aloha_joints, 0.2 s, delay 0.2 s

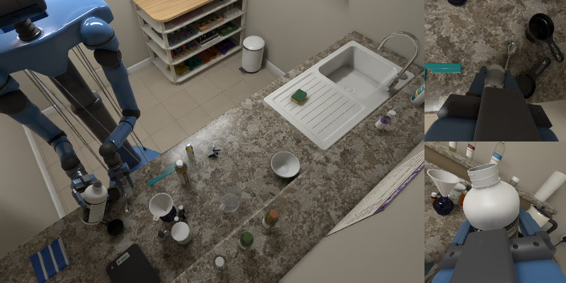R joints -7 -16 133 -6 -33 -31, 533 -170 237, 99 7 -11, 12 -80 59, 89. L joints -42 3 112 -15 -85 28, 466 -52 66, 54 -13 -83, -20 -98 2, 41. Torso joints 761. Base. Camera 1105 78 1215, -43 28 -86, 60 80 -4
[-0.733, 0.047, 1.963, -0.269, -1.483, 0.489, 0.43, -0.128, -0.287, 2.322, -0.102, -0.575, -0.542, 0.94, 0.761, 0.000, 0.000, 0.000]

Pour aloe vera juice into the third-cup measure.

[-0.674, 0.208, 2.023, -0.190, -1.722, 0.820, 0.38, -0.033, -0.063, 2.075, 0.393, -0.543, -0.933, 0.88, 0.761, 0.000, 0.000, 0.000]
